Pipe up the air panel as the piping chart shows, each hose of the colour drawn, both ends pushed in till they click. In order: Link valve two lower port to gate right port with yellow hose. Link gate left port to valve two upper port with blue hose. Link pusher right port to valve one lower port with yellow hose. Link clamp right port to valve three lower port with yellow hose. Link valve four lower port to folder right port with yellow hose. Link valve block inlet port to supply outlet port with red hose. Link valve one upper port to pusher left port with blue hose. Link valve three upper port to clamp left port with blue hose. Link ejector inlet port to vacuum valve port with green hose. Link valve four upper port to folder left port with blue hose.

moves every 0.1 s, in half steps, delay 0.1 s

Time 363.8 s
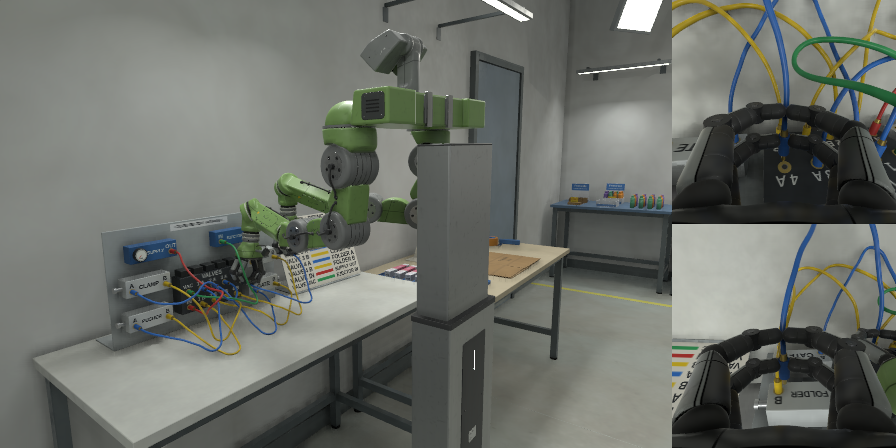C509 R458594654499600500434500425000t518492632i518507631m482511630r482488630e530549631 L423613629489599489437485424000t518509631i518494632m482489629r482512630e480561577

hold
hold
R504500500 L504498500
hold
hold
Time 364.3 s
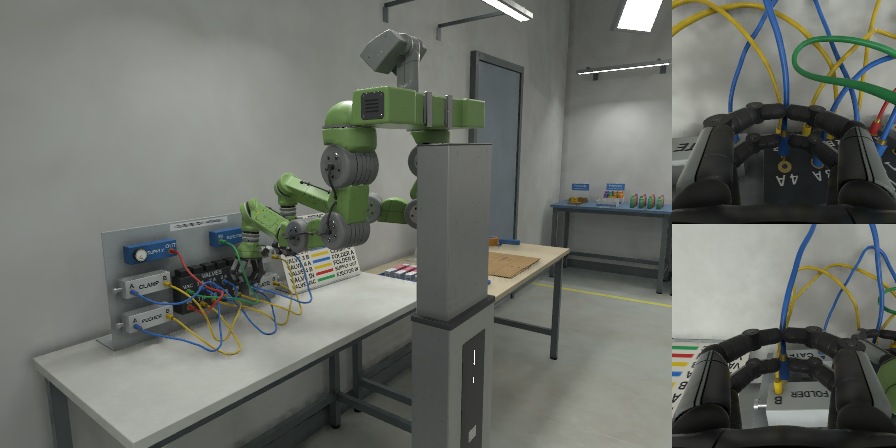C509 R458595654499600500434500425000t518492632i518507631m482511630r482488630e530550631 L423613629489599489437485424000t518509631i518494632m482489629r482512630e480561578

hold
hold
L493498503
L484498508
L482498509
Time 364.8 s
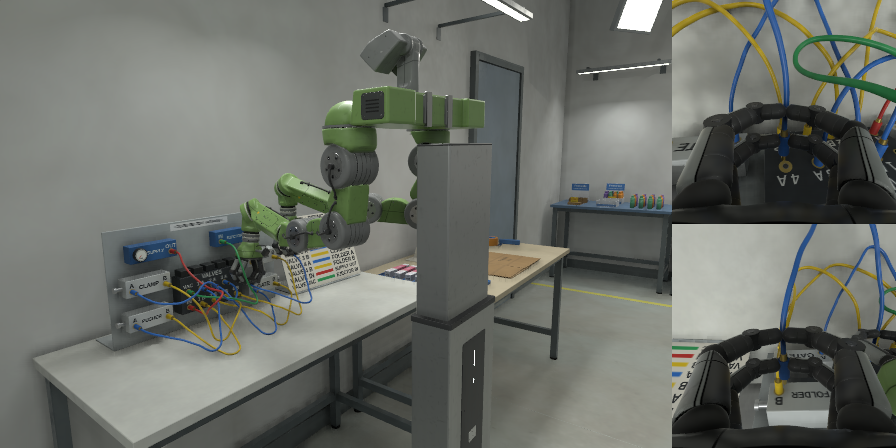C509 R458595654499600500434500425000t518492632i518507631m482511630r482488630e530550631 L422613629489599489437485424000t518509631i518494632m482489629r482512630e479560579

L488500508501500502500
L494498505503500505500
L498496505505502506500
L496494506
